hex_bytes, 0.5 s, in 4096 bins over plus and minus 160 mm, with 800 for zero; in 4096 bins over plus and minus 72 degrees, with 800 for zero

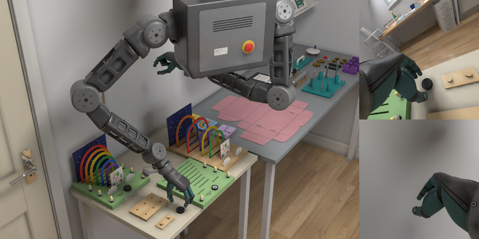R -119 841 1910, -74 61 27, -44 -75 49, 11, tips 15 29 124, 15 65 126, 6 44 74, -10 40 66. L -34 1201 1429, 0 100 0, -92 0 38, 46, tips 15 -16 124, 23 -77 125, 6 -77 125, -10 -40 66. Base. Camera 1244, -1 50 87, 100 3 0

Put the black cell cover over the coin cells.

800800800800800800E228008008008008008008008008008008008008577979427FD80680083E800800800800800800800800800800800800800800800
